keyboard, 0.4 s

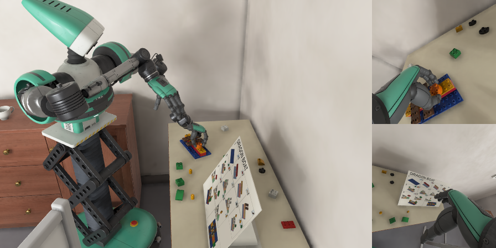R -77 564 1076, -1 100 -1, 87 0 -48, 96, tips 15 -12 123, 21 106 124, 4 106 125, -13 107 122, -28 104 102. L 49 928 1390, 1 100 0, -91 1 -42, 27, tips 15 -26 124, 24 -67 125, 6 -68 125, -11 -43 56, -22 -42 51. Base. Camera 1700, -1 50 87, 100 2 0

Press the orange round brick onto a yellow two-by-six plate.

L> a5 r37 s6 e2 z14 thumb 0 10 0 index 0 -9 0 middle 0 -9 0 ring 1 2 2
